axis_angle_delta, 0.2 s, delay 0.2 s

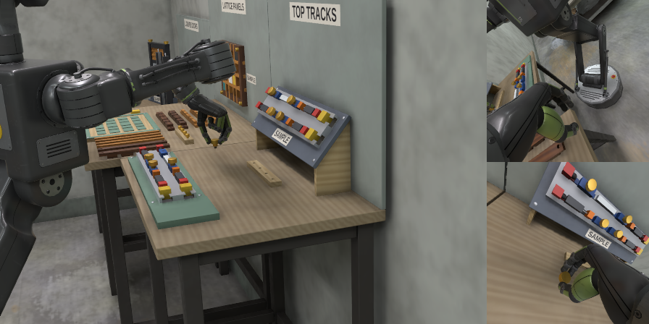R 541 -139 82, 0 0 -100, 62 -78 0, 17, tips 15 30 124, 24 62 125, 6 62 125, -10 43 56, -22 41 51. L 403 321 65, 0 0 -100, 66 75 0, 30, tips 15 -24 124, 24 -69 125, 6 -70 125, -10 -40 66, -21 -39 60. Base. Camera -781 -1276 516, 75 59 -28, 60 -80 -6

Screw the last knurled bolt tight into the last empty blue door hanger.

right position: -2.2 5.4 0.0; rotation: 0.01 0.02 1.00 18.0; gripper: 0.3; thumb: 0.1 1.2 -0.3; index: -0.1 -0.7 -0.2; middle: 0.0 -0.6 -0.2; ring: 0.0 0.0 0.0; little: 0.0 0.0 0.0
left position: 0.0 0.0 0.0; thumb: 0.0 0.0 0.0; index: 0.0 0.0 0.0; middle: 0.0 0.0 0.0; ring: 0.0 0.0 0.0; little: 0.0 0.0 0.0
base: 0.0 0.0 0.0
